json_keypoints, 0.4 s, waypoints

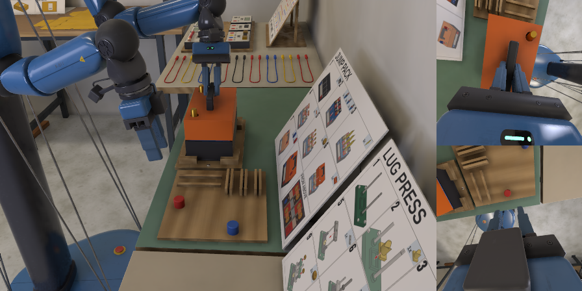R 380 -332 158, 20 -2 -98, -11 -99 0, 36. L 489 -46 157, -4 -41 -91, -100 10 0, 18. Base. Camera 513 -1028 570, -1 86 -51, 100 -1 -4
{"right": {"points": [356.1, -329.7, 275.7, 382.7, -304.2, 158.2, 376.5, -359.4, 157.9]}, "left": {"points": [494.1, 2.8, 266.1, 470.3, -44.5, 156.8, 507.8, -48.2, 156.7]}, "base": [0.0, 0.0, 0.000]}

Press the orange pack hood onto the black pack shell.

{"right": {"points": [356.0, -329.6, 275.8, 382.5, -304.1, 158.3, 376.4, -359.3, 158.0]}, "left": {"points": [493.2, 2.5, 256.1, 475.1, -45.2, 146.6, 502.4, -47.9, 146.7]}, "base": [0.0, -0.1, 0.000]}
